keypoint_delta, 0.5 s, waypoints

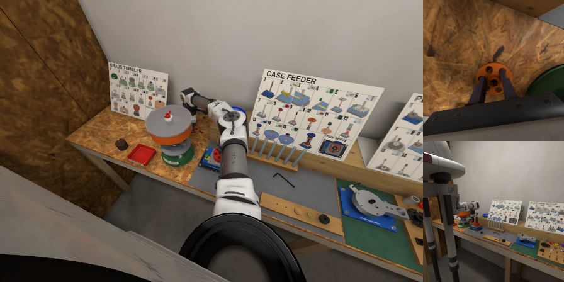R -111 654 646, 0 100 0, 15 0 -99, 31. Base. Camera 670, 0 77 64, 100 0 0

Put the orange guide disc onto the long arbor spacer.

R500488500502500490499500510 B500500500
